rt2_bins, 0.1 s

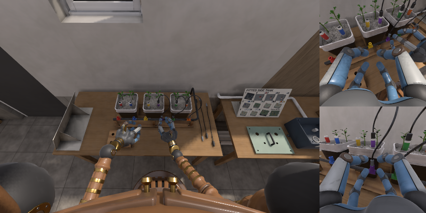R 575 -31 164, 95 31 -1, 21 -68 -70, 43, tips 0 -32 179, 31 0 179, 0 32 179, -32 1 179. L 482 168 247, 74 -36 -57, 6 -81 59, 41, tips 0 30 179, 30 0 179, 0 -31 179, -30 0 179. Base. Head 0 57. Camera 102 1 1116, 54 0 -84, 0 -100 0

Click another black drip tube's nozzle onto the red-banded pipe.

0 118 114 130 126 137 126 200 128 129 128 128 128 128 128 128 128 128 128 128 128 128 128 128 128 128 202 128 128 128 128 128 128 128 128 128 128 128 128 128 128 128 128 128
